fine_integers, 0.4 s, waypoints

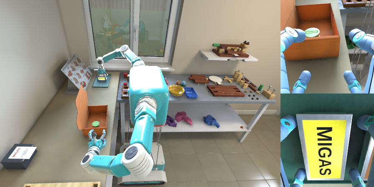R 447 -579 24, 0 0 -100, -71 -71 0, 104, tips 0 -59 123, 59 0 123, 0 59 123, -58 0 123. L 326 292 122, 3 -97 -26, -73 -19 65, 80, tips 0 47 123, 46 0 123, 0 -46 123, -46 0 123. Base. Camera 134 895 877, -7 -81 -58, -100 5 5
44737,-57922,2428,-29017,12038,-15,10442,0,-5870,12289,5852,0,12290,0,5912,12303,-5823,0,12302,32556,29243,12248,17235,-7303,6011,7965,0,4683,12341,4629,0,12314,0,-4622,12304,-4610,0,12328,0,0,0

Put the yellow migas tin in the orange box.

44796,-57925,2397,-29016,12039,-18,7779,0,-4998,12298,4209,0,12294,0,4316,12309,-4240,0,12305,32550,29238,12248,17233,-7306,6014,7991,0,4629,12255,4617,0,12276,0,-4654,12305,-4554,0,12312,1,0,0
